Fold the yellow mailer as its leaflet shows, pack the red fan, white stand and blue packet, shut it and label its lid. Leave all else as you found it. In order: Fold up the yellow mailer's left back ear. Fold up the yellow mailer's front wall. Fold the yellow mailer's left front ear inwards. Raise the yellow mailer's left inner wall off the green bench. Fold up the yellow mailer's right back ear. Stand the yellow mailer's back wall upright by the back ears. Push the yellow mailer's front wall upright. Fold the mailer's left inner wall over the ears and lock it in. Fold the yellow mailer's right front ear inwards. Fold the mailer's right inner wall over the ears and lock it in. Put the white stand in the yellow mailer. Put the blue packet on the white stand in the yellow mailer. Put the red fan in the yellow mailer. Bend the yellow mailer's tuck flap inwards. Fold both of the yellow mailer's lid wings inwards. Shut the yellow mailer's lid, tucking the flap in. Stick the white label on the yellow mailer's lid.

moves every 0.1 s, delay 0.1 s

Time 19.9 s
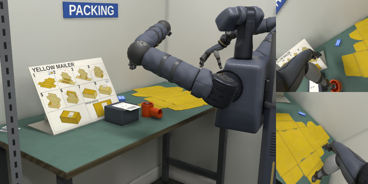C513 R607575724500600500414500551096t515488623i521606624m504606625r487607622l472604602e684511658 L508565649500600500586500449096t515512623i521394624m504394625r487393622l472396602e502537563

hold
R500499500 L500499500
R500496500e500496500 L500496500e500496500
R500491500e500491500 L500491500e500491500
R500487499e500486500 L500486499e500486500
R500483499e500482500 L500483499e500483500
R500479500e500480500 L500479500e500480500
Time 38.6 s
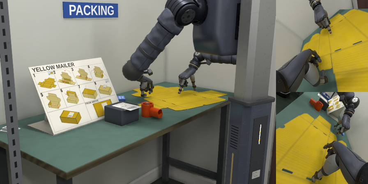C513 R574614726503600502414504449072t515488623i515605624m506543574r490540567l478539559e653557691 L514616703506599508441511420017t517475607i517431607m506457574r490460567l478461560e496561603

R500514500 L500503500
R500513500
R500515499
R500515499 L499501501
hold
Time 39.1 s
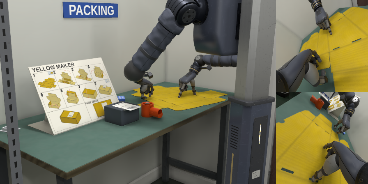C513 R574618726500600502414500449073t515487623i515606623m506543574r490540567l478539559e651558691 L515618702506599509441511420017t517475607i517431607m506457574r490460567l478461560e497561603

hold
hold
L498501501
Rt500502501
hold
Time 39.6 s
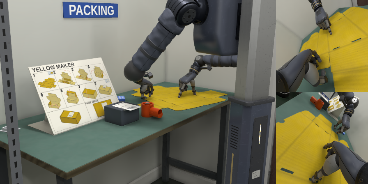C513 R574618726499600501414500449073t515487623i516606624m506543574r490540567l478539559e651558691 L514618702506599509441511420017t517475607i517431607m506457574r490460567l478461560e497561603

L500501503
hold
Rt499503501
hold
Ri499499500
Ri499498500 L498503501
Ri499497500 L499508501
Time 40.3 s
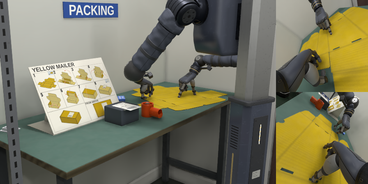C513 R574618726499600501414500449073t515487623i515606623m506543574r490540567l478539559e651558691 L514618702506599509441511420017t517475607i517431607m506457574r490460567l478461560e497561603

Ri499496501 L499512502
Rt499504501i499494502 L500511502
Ri499492502 L500508502
Ri499491502 L501505503
Rt499505502i499489503 L503503505
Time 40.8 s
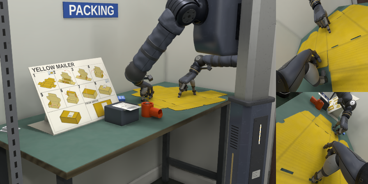C513 R574618726499600501414500449073t515486622i515605623m506543574r490540567l478539559e651558691 L515622702506599509441511420017t517475606i517431607m506457574r490460567l478461560e498562604

R500514499i500488503 L506502507
R499514499i500487504 L508502508
Rt500507502
hold
Ri500490502
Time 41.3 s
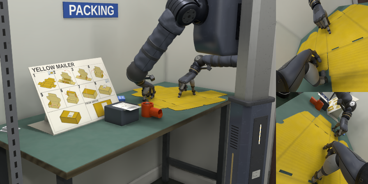C513 R573618725499600501414499449070t514487623i515601625m506543574r490540567l478539559e651558691 L517622704506599509441510420018t517476607i517431607m506457574r490460567l478461560e499562606

hold
Ri499491502 Lt501498499
Ri499492502
L502500504
L503496504
Ri500493501 L503492504
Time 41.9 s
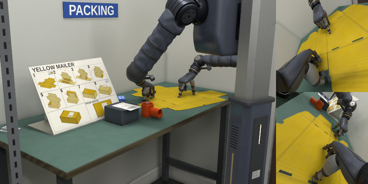C513 R573618725499600501414499449069t515488623i515601625m506543574r490540567l478539559e651558691 L517621704506599509441510420018t516477607i517431607m506457574r490460567l478461560e499562606

Rt501505502i500494501 L503489504
Ri499495501 L506484506t501496498
Ri499494501 L509481509
Rt501504501 L513480511
Ri499493501 L516483513t501495498
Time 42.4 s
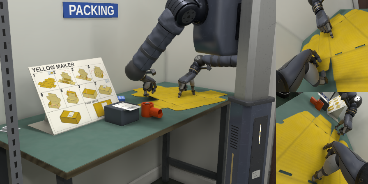C513 R573618725499600501414500449069t515489623i515602625m506543574r490540567l478539559e651558691 L521611707506599509441510420018t516477606i517431607m506457574r490460567l478461560e498561607

R503515500 L518487515
R503515501i499492502 L519491516t502495499
R503515501i500490502 L519495516t501496500
R503515501t502503501i500489503 L520498516
L520501517
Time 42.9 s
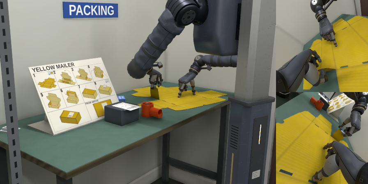C513 R574618725499600501414500449069t514489623i515603624m506543574r490540567l478539559e651558691 L530605713506599509441511420013t518472604i517431607m506457574r490460567l478461560e501560613

L520503517t500501502
Rt502502500 L520506517t500502503
L519509516t500503503
Rt502502500 L517514514
Rt502503500 L514518513t500502501
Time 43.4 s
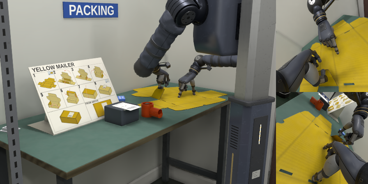C513 R574618726499600501414499449069t515489623i515603625m506543574r490540567l478539559e651558691 L541609721506599509441511420015t517474607i517431607m506457574r490460567l478461560e509560622

L511521511t500502501
L508521508
Rt502503501 L499507502500495500500t499501500
L488489496500490500500
Rt502503501 L479481490500488500500
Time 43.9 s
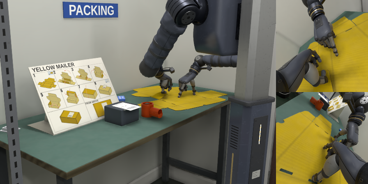C513 R574618726499600501414499449070t515489622i515603624m506543574r490540567l478539559e651558691 L542613723505599509447511416017t517476607i517431607m506457574r490460567l478461560e512561622

L475483486500489500500
L475489486500491500500
L476494487500494500500t500500499
L479491489499495499500
L482483492499495499500
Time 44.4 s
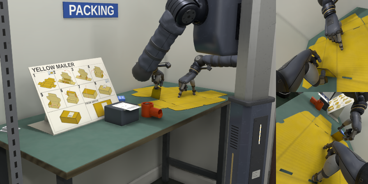C513 R574618726499600501414499449069t515489623i515603624m506543574r490540567l478539559e651558691 L530605714504599510461511409017t517476606i517431607m506457574r490460567l478461560e504563611

L487478495500496500500
L493477497500497500500
L496485500
L498495502
L499501502499500500500
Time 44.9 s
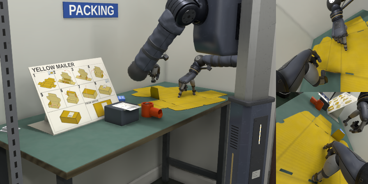C513 R574618726499600501414499449069t515489623i515603624m506543574r490540567l478539559e651558691 L526596712504599511465511407017t517475606i517431607m506457574r490460567l478461560e501562608

hold
hold
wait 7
L511503494500496500500
L524504485500492500500
L535505477499489500500
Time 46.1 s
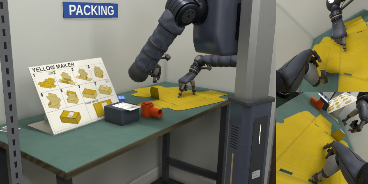C513 R574618726499600501414499449069t515489623i516603624m506543574r490540567l478539559e651558691 L531596709503599511471511405017t517475606i517431607m506457574r490460567l478461560e503565605

L541504473499487500500
L544505471500486500500
L544505471500486500500
L543504471499486500500e529513482
L543504471499486500500e528510483
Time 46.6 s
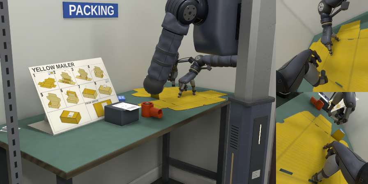C513 R574618726499600501414499449069t515489623i515603624m506543574r490540567l478539559e651558691 L555598692501599511496511401017t517475606i517431607m506457574r490460567l478461560e520575593

L543505471500486500500e537511481
L544506471500486500500e545510479
L542508472499486500500e545506478
L539513474499487500500e541503479
L527528483500491501500e525501482
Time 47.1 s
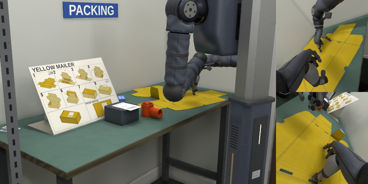C513 R574618726499600501414499449069t515489623i515603624m506543574r490540567l478539559e651558691 L579601676498599511522511403017t517475606i517431607m506457574r490460567l478461560e542579582

L514541492500495501500e510500486
L504541498e501499492
Rt503503500 L500534500
L499524502
L499516502
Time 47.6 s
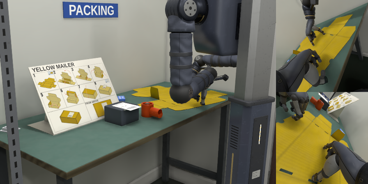C513 R574618726499600501414499449070t515489622i515604624m506543574r490540567l478539559e651558691 L583620673497599511526511404017t517476606i517431607m506457574r490460567l478461560e545579577

L498510503
L497507504
L497505505
L496505505
R503514498 L494504507t501500501
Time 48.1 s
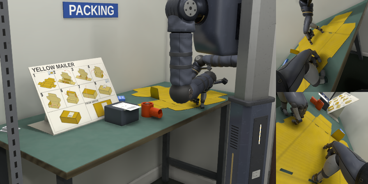C513 R574618726499600501414499449070t515489622i515604624m506543574r490540567l478539559e651558691 L582622674497599511526511404016t516475605i517431607m506457574r490460567l478461560e544579578

R504514497i499487503 L492504509
R504514497 L494504508t501500502
Ri501487503
Rt505502501 Lt499499501
Rt506502501i503487503 Lt499498501
hold
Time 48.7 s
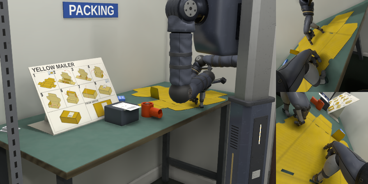C513 R574618725498600502414499449070t514489622i513603624m506543574r490540567l478539559e652558690 L581622675497599510526511404019t517477607i517431607m506457574r490460567l478461560e544579579

Rt506503501i504488503 Lt499497501
L496503504
Rt506503501 L496499504t499496500
Ri504488503 L496494504t499495500
L496490504t499494499
L498493500t498493498
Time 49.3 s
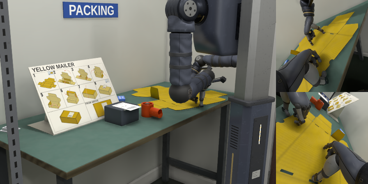C513 R574618725499600502414500449070t516489622i515604624m506543574r490540567l478539559e652558690 L581620676497599510526511404020t518479609i517431607m506457574r490460567l478461560e544579579

L502501496t498492497
L502509496t498493497
L501513499t500499499e497500500
L497510505t501503500
Ri503487503 L492504511t501504501
